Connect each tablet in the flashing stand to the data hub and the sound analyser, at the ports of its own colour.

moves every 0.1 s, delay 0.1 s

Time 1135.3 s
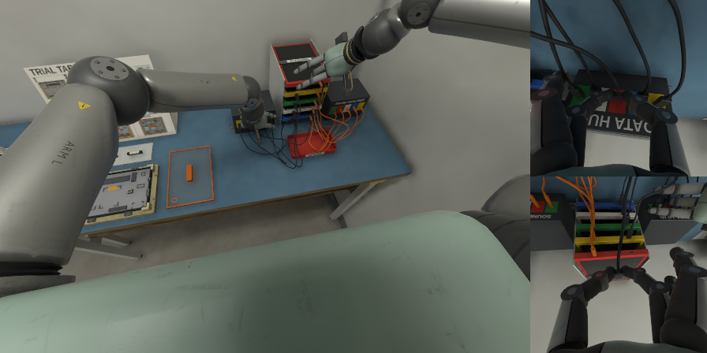C562 R544592398469577555408491463005t500487643i523577645m500510645r477578645e620523310 L490645395498585553401507485008t500513643i523422645m500488646r477414642e441546316

L498500502t500472484m500543469r500498499
L498500501t500490496m500517493r500499500
Lt500501500m500500501
Lr500501500
Lt500501500m500500499
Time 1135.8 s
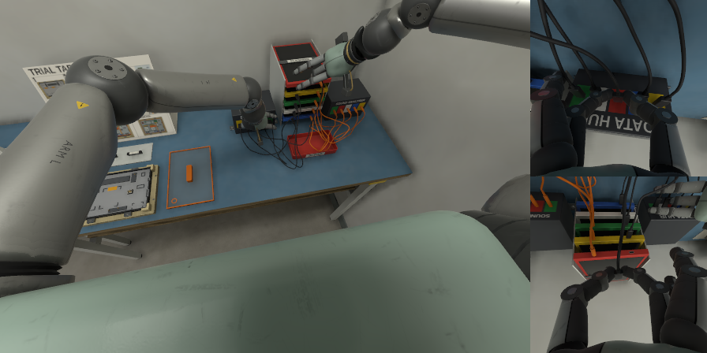C562 R544593398470577555408491463005t500487643i523577645m500510645r477578645e621523309 L490645394498584554402507484010t500514643i523422645m500486647r477414642e440546315

Lt500501500m500499500
L498499501t500501500i500498499m500499500r500496498
L498493498t500502500m500499500
L499485493m500499500
L501475486500500500500
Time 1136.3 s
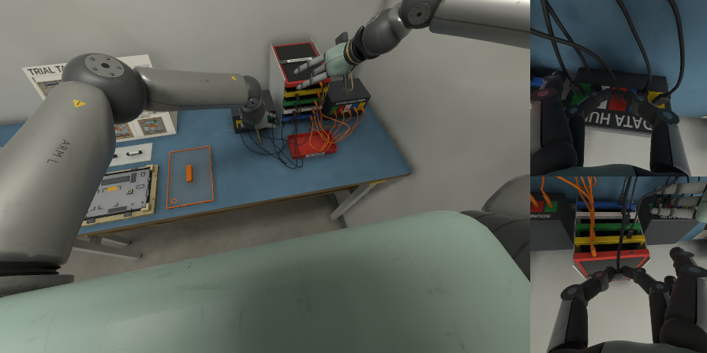C562 R544593397470578555408490463005t500487643i523577645m500510645r477578645e621523308 L490643393497584554402507484014t500516643i523421645m500484647r477416643e440545314

L502467481i500497499m500500499r500495497
R499497497 L500464480t500501501i500487493m500499500r500490493e492475498
R498497497 L497463479500501500500i500486492m500498500r500492494e488472496
R496496496500501500500 L491463479502502500500t500502502i500484489r500489491
R494494495 L484463479504503501500
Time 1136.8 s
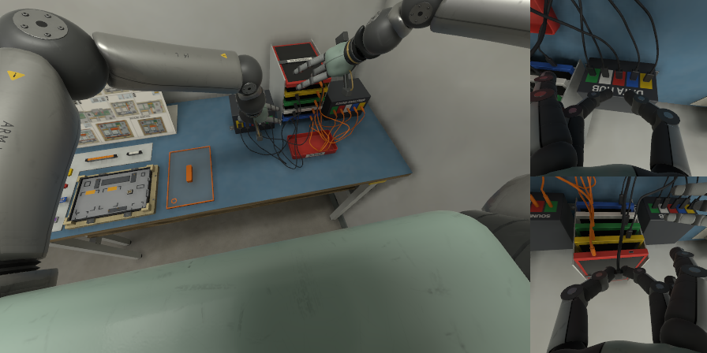C562 R543592397470577555408490463005t500487643i523577645m500510645r477578645e621523308 L490625383498584555401507485016t500517644i523409638m500484646r477410639e433532313

R490490493501502500500 L474462478506505502500i500491493r500492494
R488487490500503500500 L467461476509506502500
R488487489500503500500 L463462476510506502500i500496497r500495496e456473478
R488487490500503500500 L463463477510506502500r500496496e457474474
R488491492500503500500 L464463478510506503500r500496496
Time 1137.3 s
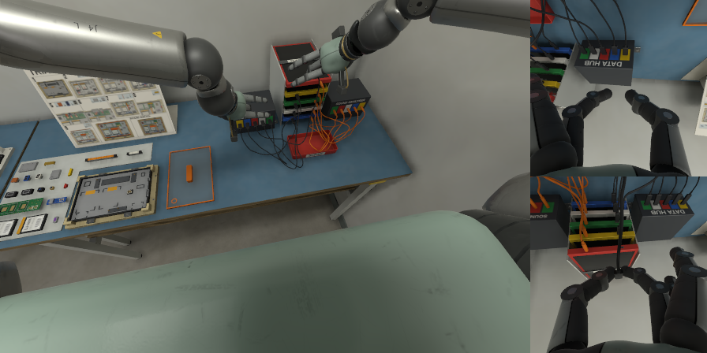C562 R539587393472577557406490467005t500487643i523577645m500510645r477578645e620520309 L474605371501574567400505496018t500519645i523398630m500483646r477402633e413517304

R489499494500503500500 L466466479510505503500i500499499
R490512498500503500500 L472472483508504503500r500493494
R491522502 L478478487506503502500
R494529506 L486486492504502501500r500496496
R496532507 L493493495502501501500
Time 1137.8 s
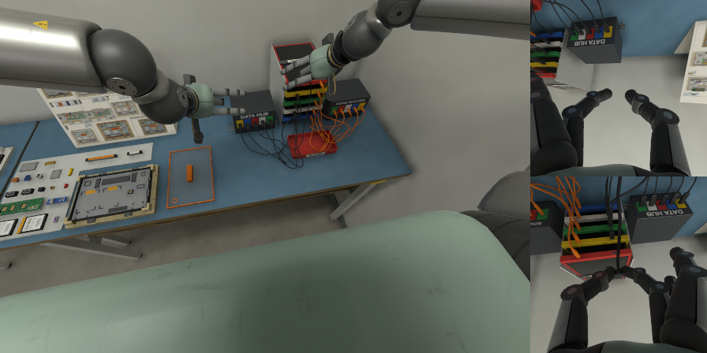C562 R534592393475577558405490471005t500487643i523577645m500510645r477578645e615519313 L460589363504564577400501505018t500519645i523399630m500483646r477398629e393509289

R498532507e490511512 L497497497
R499529507
R498522504
R499515503 Lr500499500
R499507501
